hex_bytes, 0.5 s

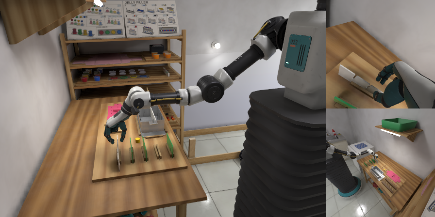R -216 526 877, 0 100 0, -98 0 -21, 24, tips 15 27 124, 24 66 126, 7 66 125, -10 41 66, -21 39 60. Base. Camera 630, -1 39 92, 100 2 0

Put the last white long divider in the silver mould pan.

7F27FC89B800800800DAD80083F8007FB7B18008017B7801800800800800800800800800800
